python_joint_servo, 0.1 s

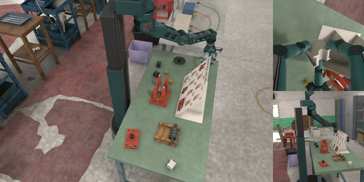R joints -32 51 38 -3 -76 138, 569 218 119, -1 -55 -83, -34 -78 52, 43, tips 0 -29 152, 25 14 152, -27 16 152. Torso joints 740. Base. Camera 250 -1124 1233, -13 65 -75, 98 18 -2
arm.servo_j([-0.557, 0.893, 0.659, -0.047, -1.329, 2.415])
arm.gripper.move(0.043)
arm.move_thumb(0.000, -0.029, 0.152)
arm.move_index(0.025, 0.014, 0.152)
arm.move_middle(-0.027, 0.016, 0.152)
torso.move(0.740)
base.move(0.000, 0.000, 0.000)

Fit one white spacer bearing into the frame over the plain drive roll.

arm.servo_j([-0.557, 0.900, 0.630, -0.048, -1.307, 2.417])
arm.gripper.move(0.028)
arm.move_thumb(0.000, -0.026, 0.151)
arm.move_index(0.021, 0.012, 0.150)
arm.move_middle(-0.019, 0.011, 0.150)
torso.move(0.762)
